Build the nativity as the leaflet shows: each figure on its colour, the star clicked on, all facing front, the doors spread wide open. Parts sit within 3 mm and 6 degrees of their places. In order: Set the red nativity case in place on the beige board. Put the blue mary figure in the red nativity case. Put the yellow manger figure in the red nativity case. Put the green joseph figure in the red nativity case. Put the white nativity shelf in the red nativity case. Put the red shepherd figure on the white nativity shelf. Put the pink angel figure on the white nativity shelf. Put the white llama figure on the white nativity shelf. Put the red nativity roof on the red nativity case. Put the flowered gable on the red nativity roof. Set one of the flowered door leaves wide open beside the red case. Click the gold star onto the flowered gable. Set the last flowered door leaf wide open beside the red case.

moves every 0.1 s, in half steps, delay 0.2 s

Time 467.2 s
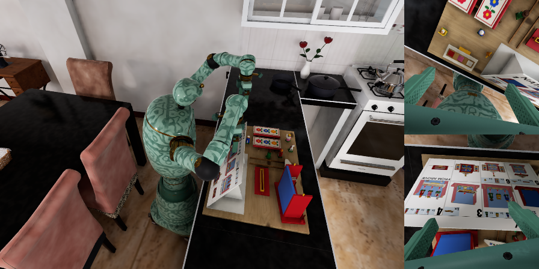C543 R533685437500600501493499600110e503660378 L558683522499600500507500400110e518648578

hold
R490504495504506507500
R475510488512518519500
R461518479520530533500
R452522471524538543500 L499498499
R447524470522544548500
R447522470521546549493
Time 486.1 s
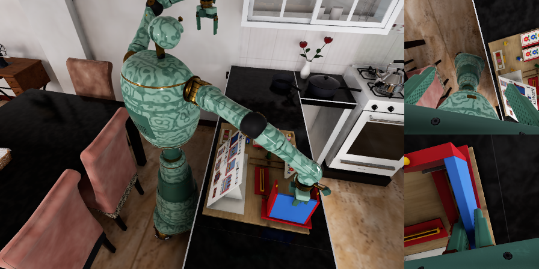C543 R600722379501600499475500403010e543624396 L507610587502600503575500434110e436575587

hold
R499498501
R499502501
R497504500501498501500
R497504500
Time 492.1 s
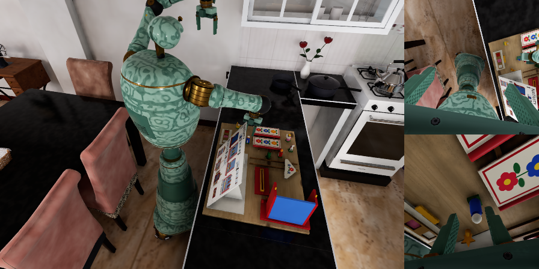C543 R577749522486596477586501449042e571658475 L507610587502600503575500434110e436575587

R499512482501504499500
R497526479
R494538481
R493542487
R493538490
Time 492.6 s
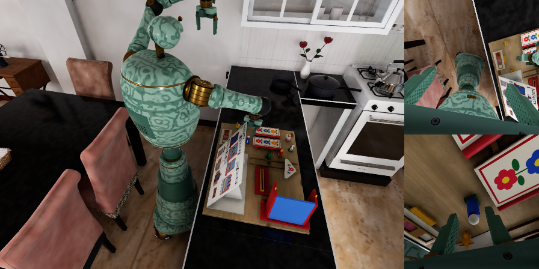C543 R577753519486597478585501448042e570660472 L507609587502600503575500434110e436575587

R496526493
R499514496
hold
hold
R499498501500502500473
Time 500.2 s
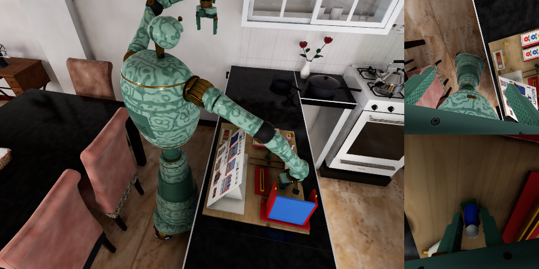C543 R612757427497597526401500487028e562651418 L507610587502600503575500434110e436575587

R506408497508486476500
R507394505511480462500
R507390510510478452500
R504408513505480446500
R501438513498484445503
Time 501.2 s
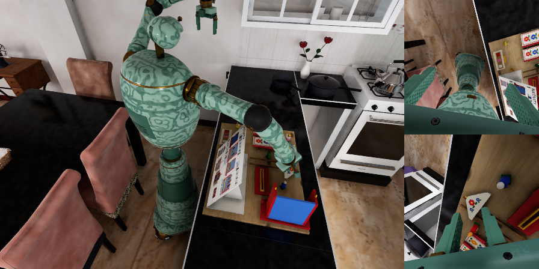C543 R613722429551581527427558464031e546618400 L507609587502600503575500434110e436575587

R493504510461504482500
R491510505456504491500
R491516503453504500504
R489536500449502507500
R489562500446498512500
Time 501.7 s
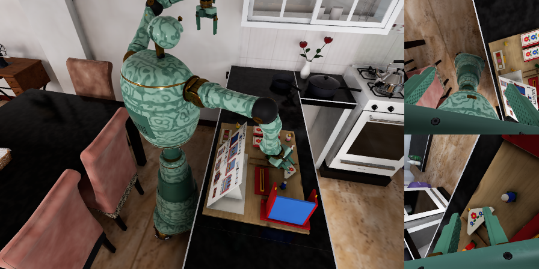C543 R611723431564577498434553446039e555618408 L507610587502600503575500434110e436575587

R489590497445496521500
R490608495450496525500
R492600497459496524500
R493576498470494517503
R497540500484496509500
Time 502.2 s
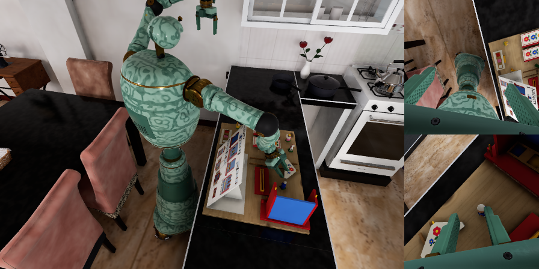C543 R608744431551578464431512429039e560647413 L507610587502600503575500434110e436575587

R499514501
hold
hold
R501498499
hold
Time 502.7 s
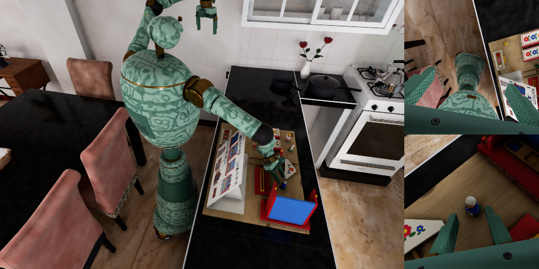C543 R608752431547577457432500426042e559653416 L507609587502600503575500434110e436575587

hold
hold
R503510494499500499500
R509522489499498499500
R512532483
R516532482
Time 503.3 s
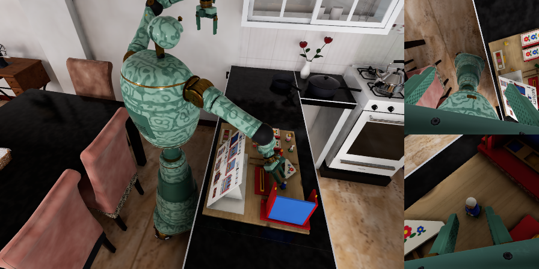C543 R608753430548576457432500426042e559655416 L507610587502600503575500434110e436575587

R518528484
R513520488
R507512493
R503506497
R501502499
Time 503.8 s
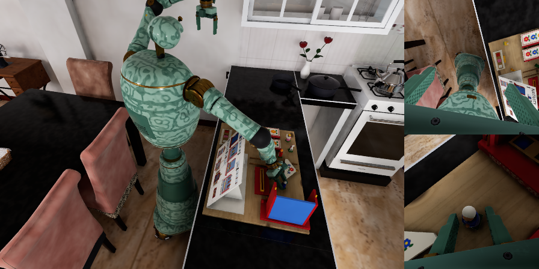C543 R613761426548576457433500426042e558660418 L507610587502600503575500434110e436575587

hold
hold
R499500499500500500472
hold
hold
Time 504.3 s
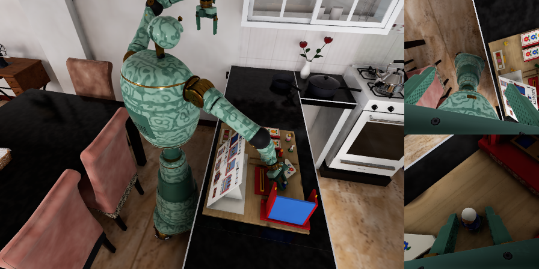C543 R613761426548576457433501426028e558661418 L507610587502600503575500434110e436575587

hold
R500498500
R499484501
R500470500500500500490
R500466500
R500470500
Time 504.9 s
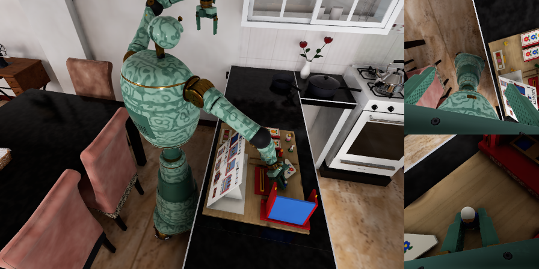C543 R613758426548576457433501426021e559658417 L507610587502600503575500434110e436575587

R500482500
R500492500
hold
hold
R505490468500518500500
R511482430500536500500
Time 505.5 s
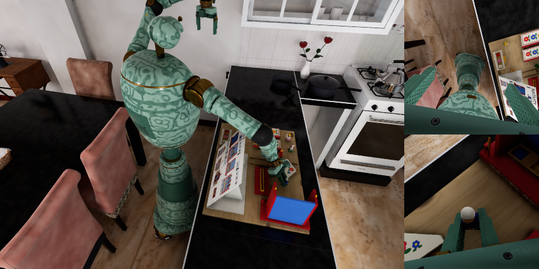C543 R613754426548576457433501426021e559654416 L507610587502600503575500434110e436575587

R516474400499552501500
R517472389497560500500
R513474406499554499500
R510480431500540500500
R504486463500522500500
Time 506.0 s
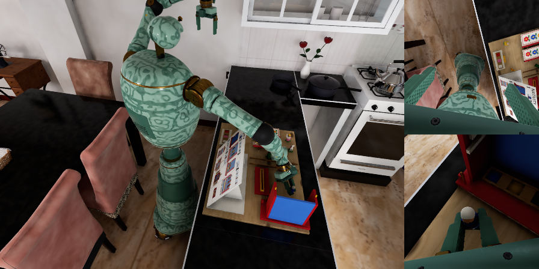C543 R616749405528576441410500457021e560652415 L507609587502600503575500434110e436575587

hold
hold
hold
R500500500
hold
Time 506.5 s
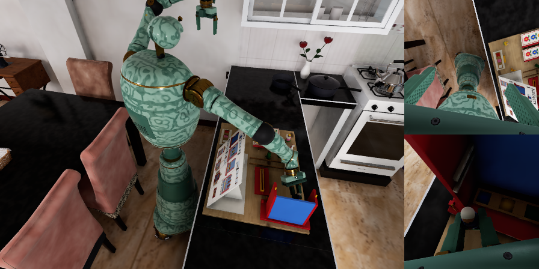C543 R617747398520576438405500470021e560652416 L507610587502600503575500434110e436575587

R497502491500504500500
R492508477500510500500
R489514461500516500500
R486516453500518500500
R486516453500518500500
R487514460501516499500
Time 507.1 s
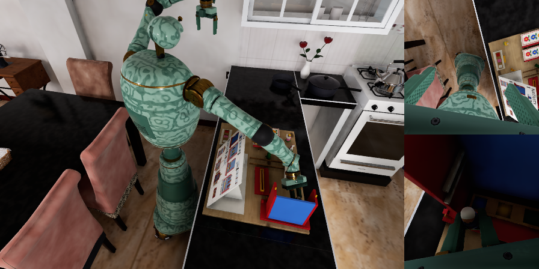C543 R615750391513576437402500480021e559655416 L507610587502600503575500434110e436575587

R491508473501512499500
R496502487
hold
hold
hold
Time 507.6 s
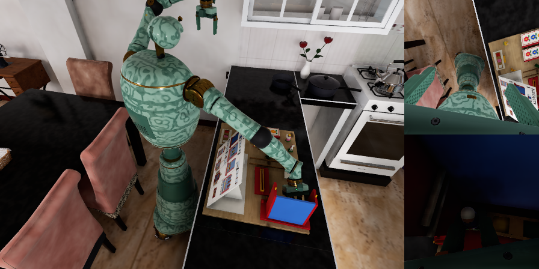C543 R614752385508577437401501488021e559658417 L507610587502600503575500434110e436575587

hold
R499500499500498500500
R500504497500492500500
R502506496500488500500
R502506496500486500500
R502506496500486500500
R502506496500486500500
R502508496500486500500
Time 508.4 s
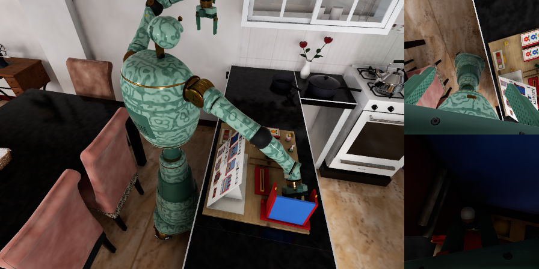C543 R614754384514577437402501480021e558658416 L507610587502600503575500434110e436575587

R502508496500488500500
R501508499500492500500
R500510500
R500510500
R500510500
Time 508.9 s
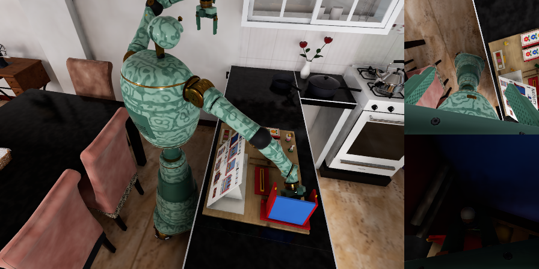C543 R615756384520577439405501470021e557659416 L507610587502600503575500434110e436575587

hold
R500500500
hold
hold
hold
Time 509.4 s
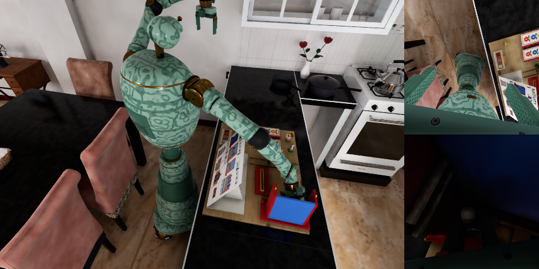C543 R615757384520577439405501470021e557659416 L507610587502600502575500434110e436575587

hold
hold
R499498499
R500496497501498501500
R500498497
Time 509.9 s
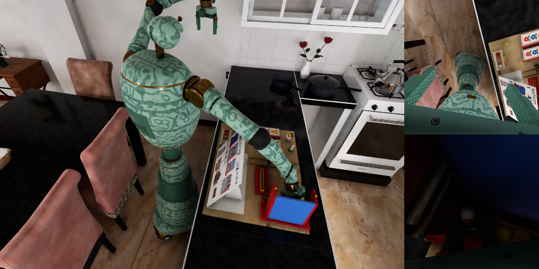C543 R615757384520577439405501470021e557659416 L507610587502600503575500434110e436575587

R501502499
R500506500501500501500
R500508500
R500500500500500500500
hold
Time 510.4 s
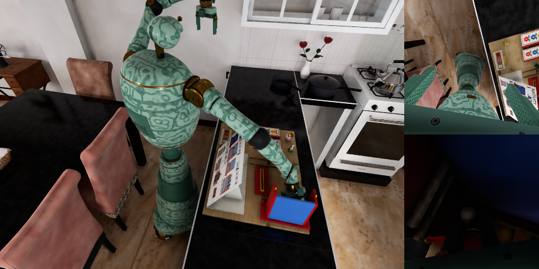C543 R615757383520577440405500469021e557660416 L506609588502600502575500434110e436575587

hold
hold
hold
hold
hold
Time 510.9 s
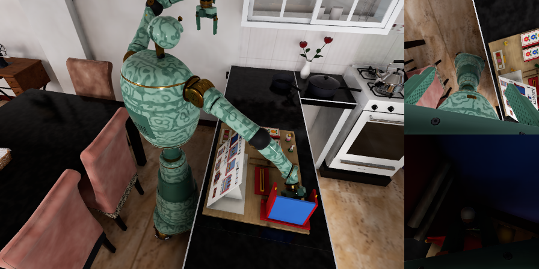C543 R615757383520577440405500469021e557659416 L507610587502600503575500434110e436575587

hold
R499498499500498500500
R499500499
R500504497
R500508500
R500500500
hold
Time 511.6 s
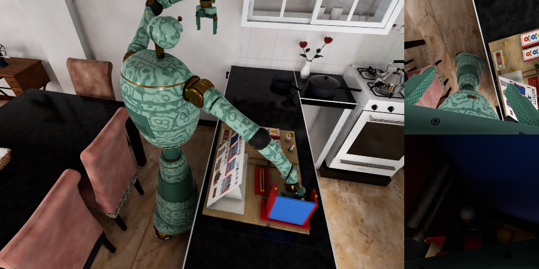C543 R615757383521577439405500468021e557660416 L506610588502600502575500434110e436575587

hold
hold
hold
hold
hold
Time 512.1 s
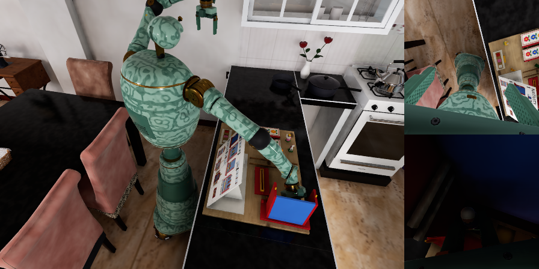C543 R615757383520577440405500468021e557659416 L507610587502600503575500434110e436575587

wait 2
R499502499
R499502501
R500502500
hold
R501502499
R500502497
R497502497
hold
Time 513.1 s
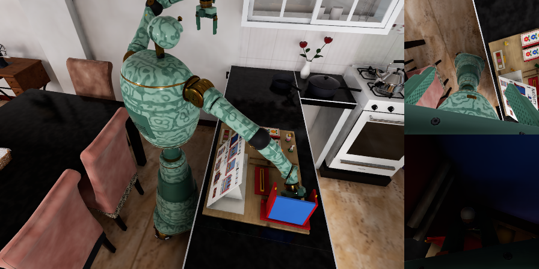C543 R615757383520577440405500469021e557659416 L507610588502600502575500434110e436575587

R497502500
R496502501
hold
R498502504
hold
